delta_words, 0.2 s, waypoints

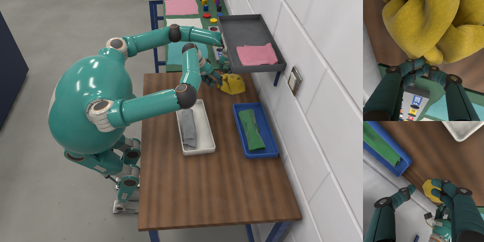R 165 920 1097, 57 82 3, -67 44 60, 31, tips 0 -25 146, 12 24 147, -12 23 147. L 252 1014 1313, 12 97 23, -96 17 -22, 0, tips 0 6 144, 12 -7 146, -12 -4 145. Base. Camera 1045, -1 74 68, 100 1 0

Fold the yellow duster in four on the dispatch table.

R right 0 open 1t500501500i500500500m500500500 L left 15 up 5 near 2 tipright 2t500497499i500504498m500502499 B500500500
